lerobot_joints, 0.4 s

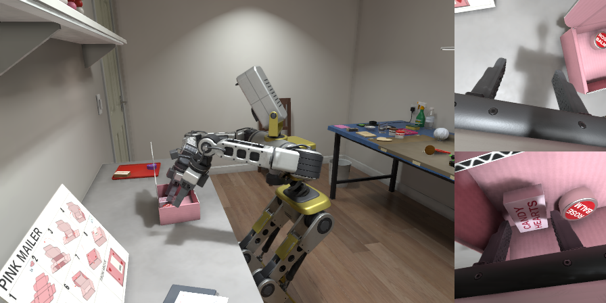R joints 90 23 -84 98 -117 91 -99, 523 -61 839, 47 -6 -88, 13 99 0, 56. L joints 124 54 -108 94 107 -68 7, 535 235 960, 42 -26 -87, -53 -85 0, 66. Torso joints 240. Base. Camera 728 1129 1390, -36 -89 -29, -93 38 -2
{"right_j1.pos": 89.9, "right_j2.pos": 23.0, "right_j3.pos": -84.2, "right_j4.pos": 97.9, "right_j5.pos": -117.1, "right_j6.pos": 91.4, "right_j7.pos": -99.2, "right_grip.pos": 51, "left_j1.pos": 123.7, "left_j2.pos": 53.8, "left_j3.pos": -108.3, "left_j4.pos": 93.8, "left_j5.pos": 106.6, "left_j6.pos": -68.5, "left_j7.pos": 6.8, "left_grip.pos": 60, "t1.pos": 239.6, "forward.pos": 0.0, "left.pos": 0.0, "turn_left.pos": 0.0}

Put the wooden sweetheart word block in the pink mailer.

{"right_j1.pos": 95.2, "right_j2.pos": 27.9, "right_j3.pos": -77.6, "right_j4.pos": 93.6, "right_j5.pos": -101.7, "right_j6.pos": 99.3, "right_j7.pos": -108.9, "right_grip.pos": 51, "left_j1.pos": 123.7, "left_j2.pos": 53.7, "left_j3.pos": -108.3, "left_j4.pos": 93.8, "left_j5.pos": 106.6, "left_j6.pos": -68.5, "left_j7.pos": 6.8, "left_grip.pos": 60, "t1.pos": 239.6, "forward.pos": 0.0, "left.pos": 0.0, "turn_left.pos": 0.0}
